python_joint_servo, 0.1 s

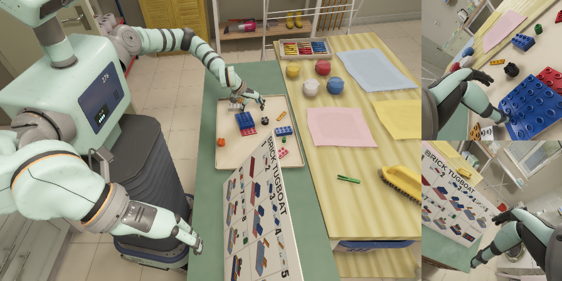R joints 17 129 -4 119 122 -55 49, 427 -363 353, 0 0 -100, 100 0 0, 81, tips 13 -10 103, 18 89 104, 3 90 105. L joints 38 65 -49 109 54 -85 105, 495 324 39, 0 0 -100, -91 -41 0, 74, tips 11 5 104, 20 -81 106, 6 -82 105. Torso joints 260. Base. Camera 570 -484 748, -23 64 -74, 97 22 -11
right.servo_j([0.293, 2.252, -0.064, 2.073, 2.132, -0.952, 0.861])
right.gripper.move(0.081)
right.move_thumb(0.013, -0.010, 0.103)
right.move_index(0.018, 0.089, 0.104)
right.move_middle(0.003, 0.090, 0.105)
left.servo_j([0.659, 1.138, -0.854, 1.902, 0.944, -1.483, 1.833])
left.gripper.move(0.074)
left.move_thumb(0.011, 0.005, 0.104)
left.move_index(0.020, -0.081, 0.106)
left.move_middle(0.006, -0.082, 0.105)
torso.move(0.260)
base.move(0.000, 0.000, 0.000)

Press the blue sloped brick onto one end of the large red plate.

right.servo_j([0.269, 2.255, -0.041, 2.065, 2.135, -0.951, 0.861])
left.servo_j([0.639, 1.117, -0.867, 1.882, 0.891, -1.457, 1.836])
left.gripper.move(0.073)
left.move_thumb(0.013, 0.003, 0.105)
left.move_index(0.020, -0.082, 0.105)
base.move(0.000, 0.000, 0.001)
